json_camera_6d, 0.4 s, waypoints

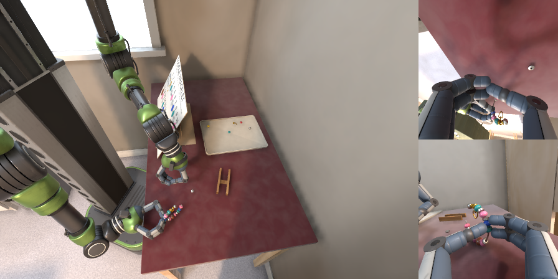R -148 271 658, 99 -4 -11, -4 78 -63, 4, tips 0 -11 128, 12 9 131, -12 11 130. L -146 166 733, -23 82 53, 96 28 -1, 0, tips 0 6 128, 12 -5 130, -12 -4 130. Base. Camera 732, 2 -64 -77
{"right": {"position": [-0.148, 0.271, 0.658], "rotation": [-0.107, -0.625, -0.773, -0.037, 0.780, -0.625], "gripper": 0.004, "thumb": [0.000, -0.011, 0.128], "index": [0.012, 0.009, 0.131], "middle": [-0.012, 0.011, 0.130]}, "left": {"position": [-0.146, 0.166, 0.733], "rotation": [0.155, -0.508, 0.847, 0.961, 0.278, -0.009], "gripper": 0.000, "thumb": [0.000, 0.006, 0.128], "index": [0.012, -0.005, 0.130], "middle": [-0.012, -0.004, 0.130]}, "base": [0.000, 0.000, 0.000]}

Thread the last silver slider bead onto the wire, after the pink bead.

{"right": {"position": [-0.148, 0.271, 0.658], "rotation": [-0.107, -0.625, -0.773, -0.037, 0.779, -0.625], "gripper": 0.000, "thumb": [0.000, -0.008, 0.127], "index": [0.012, 0.008, 0.130], "middle": [-0.012, 0.003, 0.124]}, "left": {"position": [-0.146, 0.166, 0.733], "rotation": [0.155, -0.508, 0.847, 0.961, 0.278, -0.009], "gripper": 0.000, "thumb": [0.000, 0.005, 0.127], "index": [0.012, -0.005, 0.129], "middle": [-0.012, -0.004, 0.129]}, "base": [0.000, 0.000, 0.000]}
